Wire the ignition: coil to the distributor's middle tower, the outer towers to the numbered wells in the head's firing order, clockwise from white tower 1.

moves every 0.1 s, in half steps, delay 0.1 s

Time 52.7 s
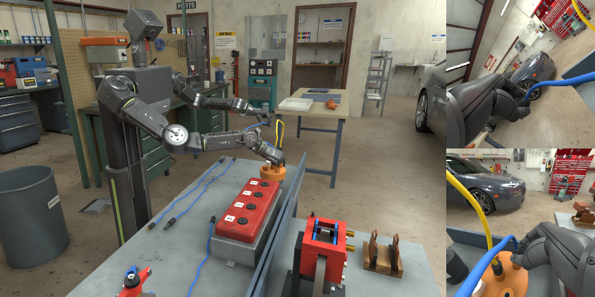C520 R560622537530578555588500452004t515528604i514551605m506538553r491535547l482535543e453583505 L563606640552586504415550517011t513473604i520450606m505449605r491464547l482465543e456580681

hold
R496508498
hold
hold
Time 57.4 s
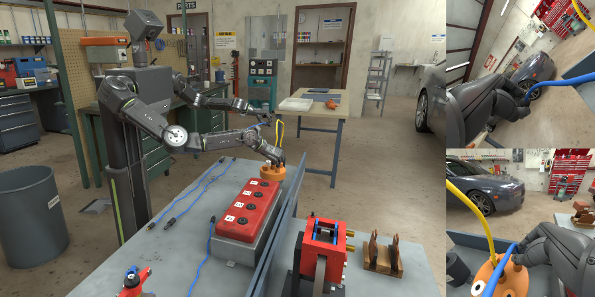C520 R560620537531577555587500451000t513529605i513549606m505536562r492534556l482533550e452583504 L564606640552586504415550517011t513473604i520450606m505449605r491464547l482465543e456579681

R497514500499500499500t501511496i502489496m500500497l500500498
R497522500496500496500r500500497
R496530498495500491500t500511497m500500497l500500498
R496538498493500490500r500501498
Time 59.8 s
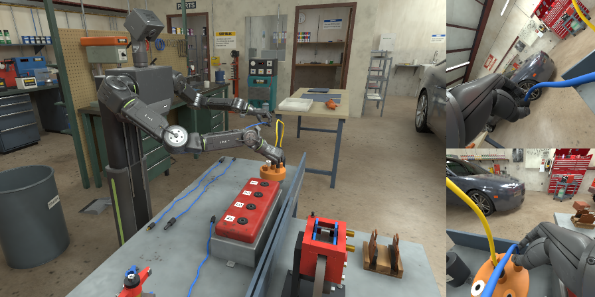C520 R560620537531577555587500451007t513526605i513554606m505536559r492534551l482534546e452584505 L564606640552586504415550517011t512473605i520450606m505449605r491464547l482465543e456579682

R487490482i500503500r500500503l501499503e493498477 L496498498
R477480466499500499500 L492498491499500501500
R467468452495500494500 L484500479497502503500
R453456437485500487500 L473500462494502505500e503500500
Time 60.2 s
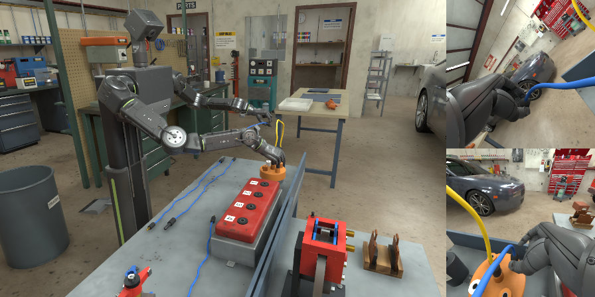C520 R558619535531578555587500451021t513516604i513563606m505536563r492534555l482533549e451584501 L563606640551586504415550517011t513473605i520450606m505449605r491464547l482465543e456579682

R441446424475500479500 L463500447491504508500e503502497
R428438412466502472500 L451498428488506511500
R417434403460502466500 L440496411487508515500
R401446401456504467500 L430498394484508518500
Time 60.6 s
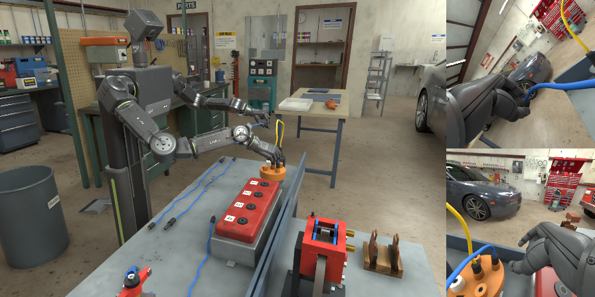C520 R551611523539580546586486451021t513516604i513563606m505536563r492534556l482532550e442587489 L559606632548588500414547517011t513473605i520450606m505449605r491464547l482465543e456580681

R387460403457508471500 L423496380482510519500t504486495i499508498m500506498
R377480407460510477500e376520429 L417498373479510519500t504484494i498509497m500507497
R370494411464514481500e368514436 L415498372479512519500t503482493i498510496
R367502413467514484500 L414498370481510520500t503481493m499508496
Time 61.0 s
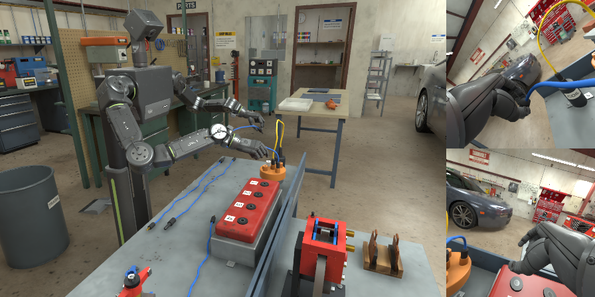C520 R534604506554581524580461454021t513516604i513563606m505536563r492534556l482532550e423592476 L547606614539591489410540517011t514473604i521450606m505449605r491464547l482465543e457585677

R364506416467516487500 L417498370481512520500e520550441
R364506416467516487500 L417498370479512522500e519552431
R364508416467516487500 L417498370478512520500e515554424
R365508415467516487500 L422498368478512520500m500506498e517558412
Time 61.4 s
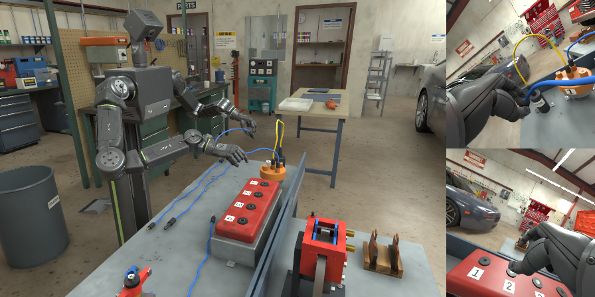C520 R513604491562579504572446457021t513516604i513563606m505536563r492534556l482532550e401592467 L533607593528593477407532518010t513473604i521450605m504450605r491464547l482465543e459594668

R365510415467516487500 L431498365478510520500e517556400
R366510416467516487500 L447498359479512522500
R368508418468516489500 L461498354478512523500
R380508425469516490500e399420481 L473498349478512523500
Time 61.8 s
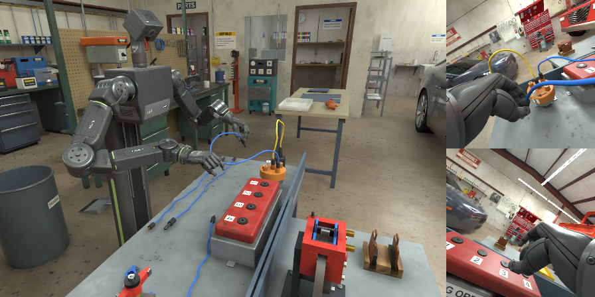C520 R491605477567573485564433461021t513516604i513563606m505536563r492534556l482532550e377585463 L521607570515592464405524520010t513473604i521450605m504449605r491464547l482465543e462603653

R394508434472514490500 L478498349476512522500
R413506447476510492500 L481496349476512522500
R431504457482508492500 L481498349475512523500
R450502469487506495500 L481498349475512523500e532494395
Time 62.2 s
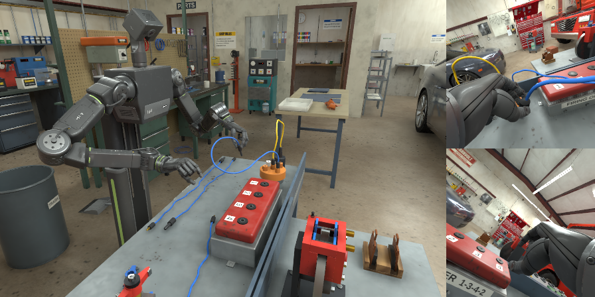C520 R475606466569566470558425467021t513516604i513563606m505536563r492534556l482532550e363572460 L517607548503589454404515524010t513473604i521450605m504449605r491464547l482465543e466608632

R467502482492504497500 L480498350476512522500e555474418
R481502491 L483498366478510520500e568460438
R492500497497502500500 L485500383481510518500e565456449
L489500407484508515500e551460458
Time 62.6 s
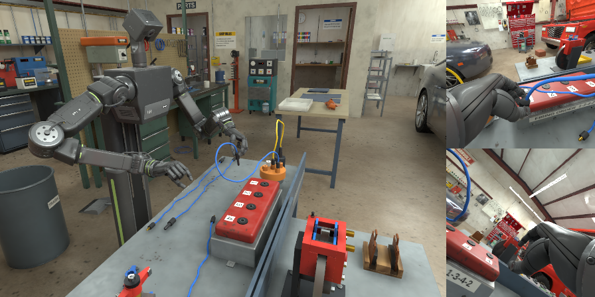C520 R467606460570562464555421471021t513516604i513563606m505536563r492534556l482532550e360566458 L513606520487581442405506529010t513473604i521450605m504449605r491464547l482465543e473605616

L492500429487506512500e541466465
L495500450490502509500e531474477
L497500467493502507500e523480484
Lt502482493i498510496m500507497
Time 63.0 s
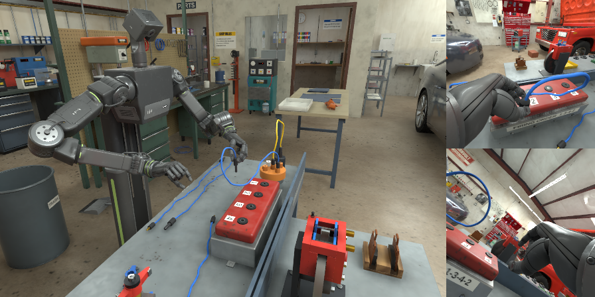C520 R467607460569562463554421471021t513516604i513563606m505536563r492534556l482532550e360566458 L511606505479575437406501533010t513472604i521450605m504449605r491464547l482465543e480600610

L500500494t501485495i498509497m501506498
Lt501488496i498508498m501504498
hold
Lm499505498
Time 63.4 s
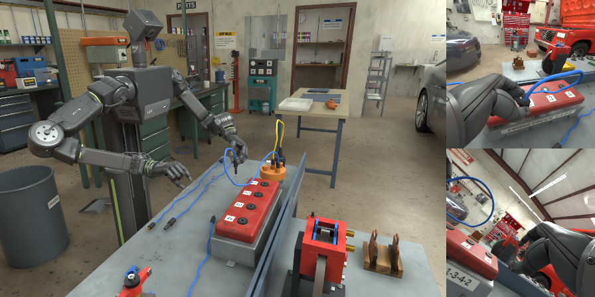C520 R467607460569562463554421471021t513516604i513563606m505536563r492534556l482532550e360566458 L511606503477574436406500533010t513473604i521450606m505449605r491464547l482465543e482598609

Li498508497
hold
hold
R500498506 L501498507
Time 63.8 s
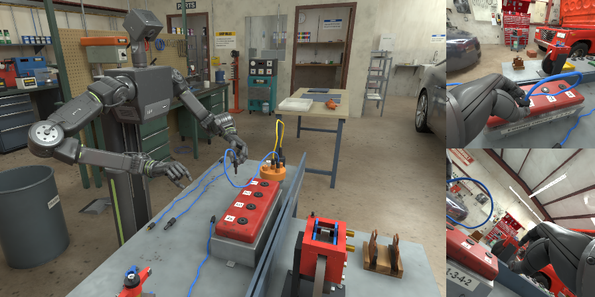C520 R467607460569562463554421471021t513516604i513563606m505536563r492534556l482532550e360566458 L511606503477573436406500533011t513473604i520450606m505449605r491464547l482465543e482598609

hold
L501498507
hold
hold
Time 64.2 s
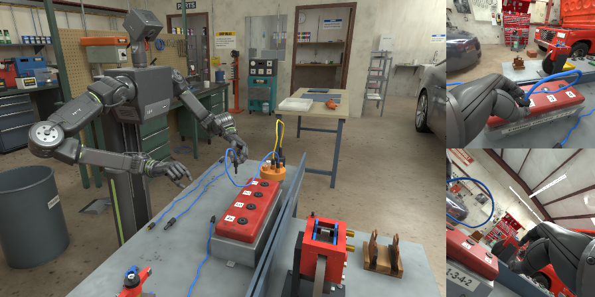C520 R467606460569562463554421471021t513516604i513563606m505536563r492534556l482532550e360566459 L512606503477573436406500533011t513473604i520450606m504449605r491464547l482465543e482598610

hold
B500499500
B500492500
B500480500
B501468499
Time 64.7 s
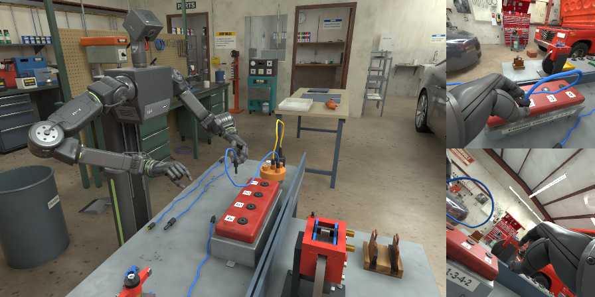C520 R467606460569562463554421471021t513516604i513563606m505536563r492534556l482532550e359566458 L512606503477573436406500533011t513473604i520450606m504449605r491464547l482465543e482598609

B501458499
B501450499
L497500497 B501445499
B501444499
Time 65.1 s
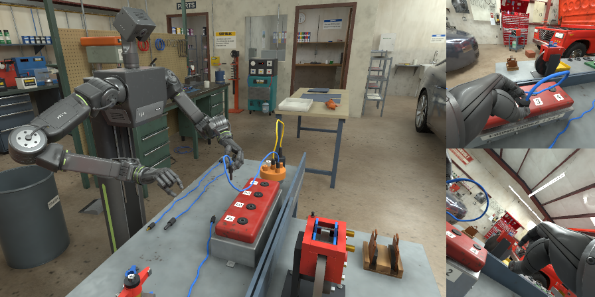C520 R460607444569562463554421471021t513516604i513563606m505536563r492534556l482532550e353566442 L505606487477573436406500534011t513473604i520450606m504449605r491464547l482465543e475598593

B501445499
B501450499
B501457499
B501467499
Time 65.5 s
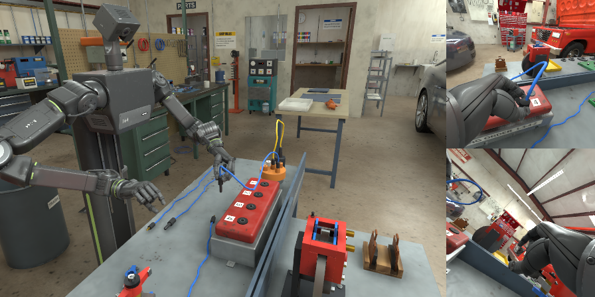C520 R451607421569562463554421470021t513516604i513563606m505536563r492534556l482532550e344566421 L496606464477574436406500534011t513473604i520450606m504449605r491464547l482465543e467598571

B501478499
B500490500
hold
hold
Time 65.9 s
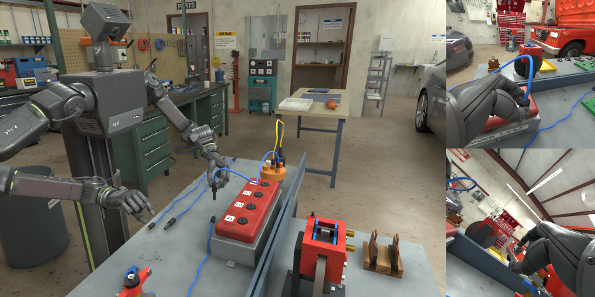C520 R447607411569562463554421470021t513516604i513563606m505536563r492534556l482532550e340566411 L492606454477574436406500534011t513473604i520449606m504449605r491464547l482465543e463598562

hold
hold
hold
hold
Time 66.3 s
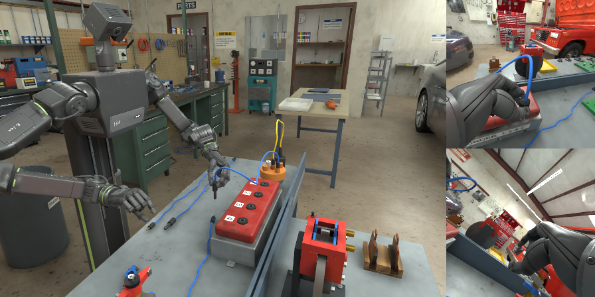C520 R447606413569562463554421471021t513516604i513563606m505536563r492534556l482532550e340566411 L492606456477573436406500534011t513473604i520449606m504449605r491464547l482465543e463598562

hold
hold
hold
hold
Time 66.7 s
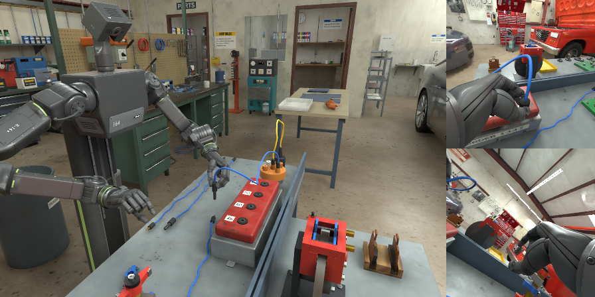C520 R447606412569562463554421470021t513516604i513563606m505536563r492534556l482532550e340566411 L492606455477573436406500534011t513473604i520449606m504449605r491464547l482465543e463598562

hold
L512502495500496500500
L526506484500492500500
L548510470500484500500
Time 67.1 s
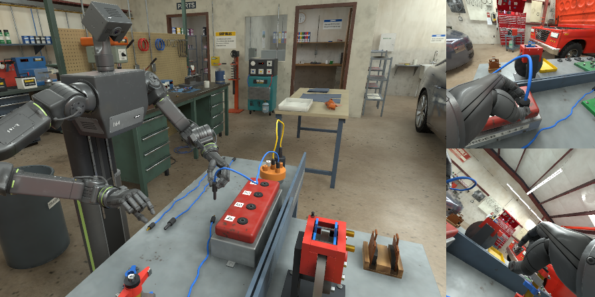C520 R447607412569562463554421470021t513516604i513563606m505536563r492534556l482532550e340566411 L492607455477574436406500534011t513473604i520449606m504449605r491464547l482465543e463598561

L564514458499480499500
L573516449499476499500t500487496i499510497
L573518449499476499500t500485495i498511496m500506497
L563514453499480499500t501483494m500507497
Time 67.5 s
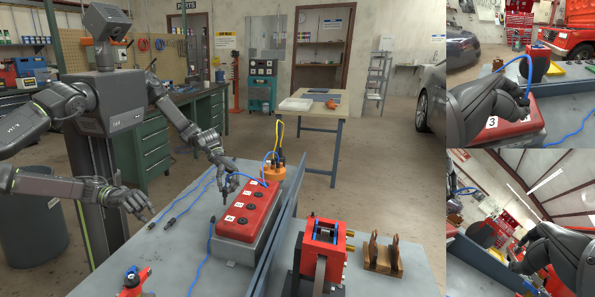C520 R447607412569562463554421470021t513516604i513563606m505536563r492534556l482532550e340566411 L502609448483573434403500524011t513473604i520450606m504449605r491464547l482465543e463596553

L551512461499484499500t502482494
L537506472499488499500i498511496e508472458
L523504481500492500500e511474474
L513500491e511480485
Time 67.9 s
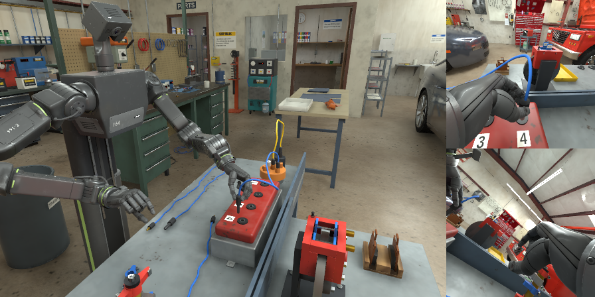C520 R447607412569562463554421470021t513516604i513563606m505536563r492534556l482532550e340566411 L511611441490573433401500515010t513473604i520450606m505450605r491464547l482465543e463592544

Lt501488496i499508497m500504498e506490492
hold
hold
hold
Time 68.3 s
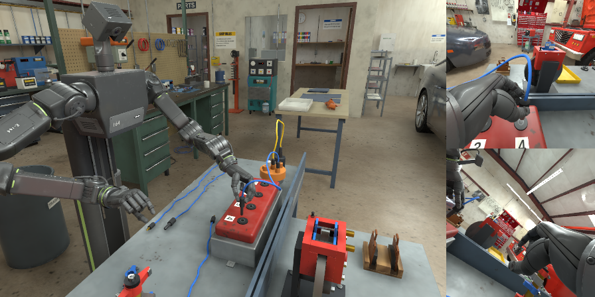C520 R447607412569562463554421470021t513516604i513563606m505536563r492534556l482532550e340566411 L513612440491573433401500513010t513473604i520450606m505449605r491464547l482465543e464590542

hold
hold
L500502503
L500506503e507494502
L500510503e510492505
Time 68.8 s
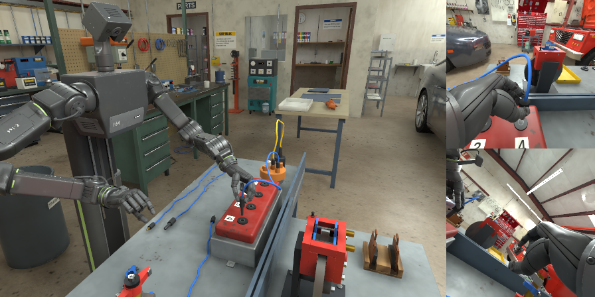C520 R447607412569562463554421470021t513516604i513563606m505536563r492534556l482532550e340566411 L513612440491573433401500513011t513473604i520450606m505449605r491464547l482465543e464590542

L501512504e511492506
L501514504e506496503
L500516506e501498501
L498514504
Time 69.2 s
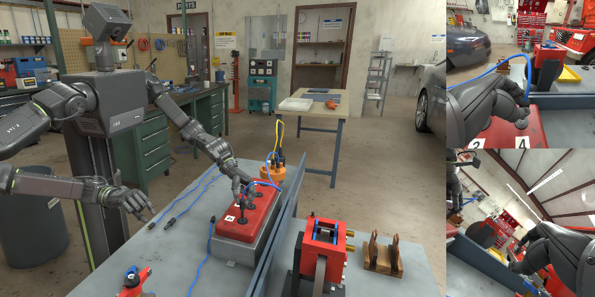C520 R447607412569562463554421470021t513516604i513563606m505536563r492534556l482532550e340566411 L514614440491573433401500513012t513474604i520449606m505449605r491464547l482465543e466589543

L498512504
L500510503
L500508503
L500506503
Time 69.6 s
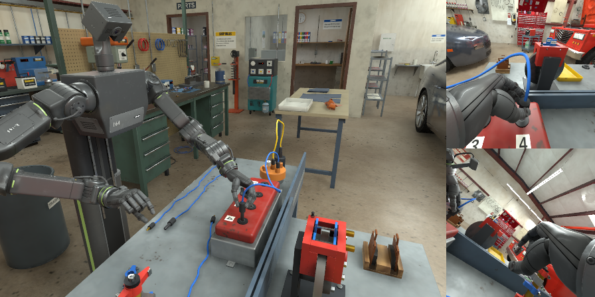C520 R447607412569562463554421470021t513516604i513563606m505536563r492534556l482532550e340566411 L514617440491573433401500513014t512475605i521449606m505448605r491464547l482465543e465589543

L498504504
L497502503
L497502503
hold
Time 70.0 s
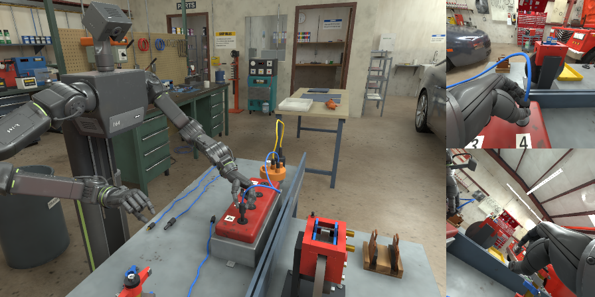C520 R447606412569562463554421470021t513516604i513563606m505536563r492534556l482532550e340566411 L514618440491573433401500513014t512475605i521449606m505448605r491464547l482465543e465589543

hold
hold
L500502503t502482494i497511496m500507498
L500508503t504473489i497516494m500511496
